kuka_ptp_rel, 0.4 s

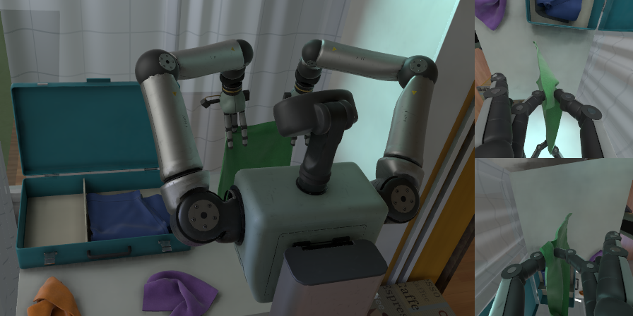R joints 135 29 -123 96 -73 30 -28, 579 -194 457, 13 -1 -99, -99 0 -13, 0, tips 0 -12 143, 23 87 141, 0 6 144, -23 78 145. L joints 129 14 -114 89 -65 32 -12, 579 15 463, 14 -15 -98, 99 1 14, 0, tips 0 9 145, 23 -83 143, 0 -8 147, -23 -78 145. Torso joints 835. Base. Camera -677 455 1320, 75 -29 -59, -26 -96 13

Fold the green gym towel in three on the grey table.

R: PTP_REL {A1 0.26, A2 -0.19, A3 -0.08, A4 -0.33, A5 -0.13, A6 0.38, A7 -0.24}
R: GRIP(0.0)
L: PTP_REL {A1 0.43, A2 -0.16, A3 -0.27, A4 -0.15, A5 0.17, A6 0.48, A7 0.03}
SET_torso({t1 -36.7})
